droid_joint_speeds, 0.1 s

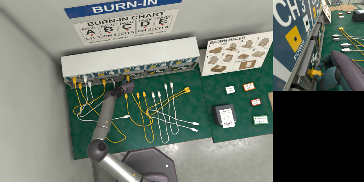R joints -40 81 -48 68 -2 31 147, 736 21 65, 65 -2 -76, -15 -98 -10, 1, tips 12 37 123, 16 61 126, 7 45 62, -10 43 56, -22 42 51. Torso joints 698. Base. Camera 363 34 1581, 18 -4 -98, -17 -99 0

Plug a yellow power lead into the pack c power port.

[-0.32, -0.03, -0.16, 0.57, -0.12, -0.41, 0.01, 1.00, -0.005, -0.018, 0.010, 0.000, 0.023, 0.011, 0.000, 0.000, 0.000, 0.000, 0.000, 0.000, 0.000, 0.000, 0.000, 0.000, 0.000, 0.000, 0.00]
